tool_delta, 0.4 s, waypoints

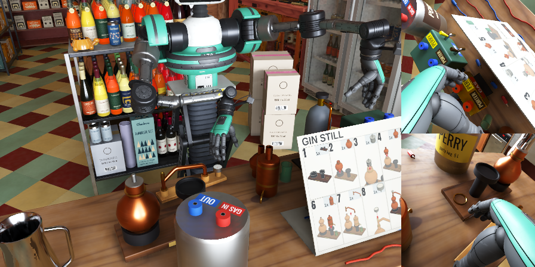R 89 660 1119, 21 96 -17, -55 -3 -84, 96, tips 15 -13 123, 21 105 124, 4 106 125, -12 106 122, -28 104 102. L 502 426 1027, -48 87 -10, -82 -49 -29, 96, tips 15 12 123, 21 -106 124, 4 -106 125, -13 -107 122, -28 -104 102. Base. Camera 811, -1 46 89, 100 3 0

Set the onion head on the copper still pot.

R568386549504490498500t500500500i500500500m500500500r500500500l500500500 L500500500 B500500500
